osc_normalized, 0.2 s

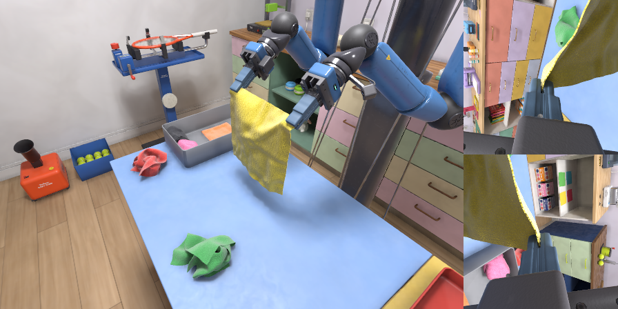R 471 -152 317, 81 8 -58, 58 6 81, 2. L 471 71 317, 81 3 -59, -59 -3 -81, 2. Base. Camera 850 402 607, -42 -66 -62, -83 56 -3

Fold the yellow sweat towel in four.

[0.000, 0.000, 0.000, 0.000, 0.000, 0.000, 1.00, 0.000, 0.000, 0.000, 0.000, 0.000, 0.000, 1.00, 0.000, 0.000, 0.000]
